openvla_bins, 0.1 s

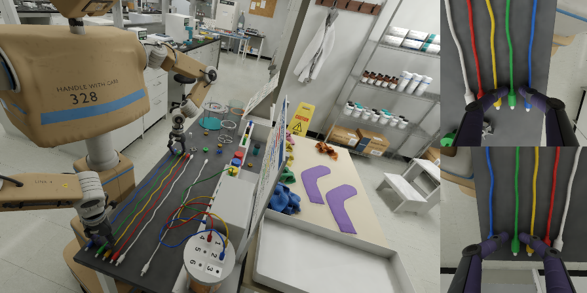R -402 335 708, -16 80 57, 94 30 -15, 17, tips 0 -17 146, 0 17 146. L -246 40 1170, -16 80 57, -95 -27 13, 17, tips 0 17 146, 0 -17 146. Base. Camera 752, 16 -81 -57

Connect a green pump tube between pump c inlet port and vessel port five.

128 128 128 128 128 128 34 128 128 128 128 128 128 128 128 128 128 128 128 35 128 128 128 128 128 128 128 128 128
